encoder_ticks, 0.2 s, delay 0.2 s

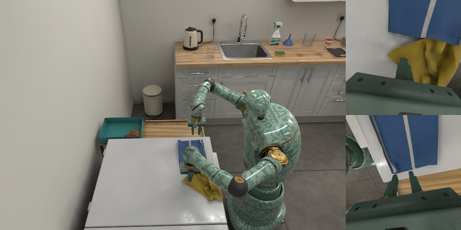R joints 127 32 -97 106 -106 108 -52, 492 -114 151, -1 0 -100, 100 0 -1, 30. L joints 119 42 -102 98 -113 104 -68, 555 209 88, 0 0 -100, -100 0 0, 0. Torso joints 182. Base. Camera 658 1084 1238, -1 -79 -61, -100 2 -1
3495,2409,942,3256,840,3281,1459,30,3407,2523,892,3163,761,3230,1276,0,182,0,0,2048

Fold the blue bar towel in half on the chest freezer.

3494,2408,941,3254,840,3281,1458,30,3389,2553,881,3160,751,3207,1255,0,182,0,0,2048
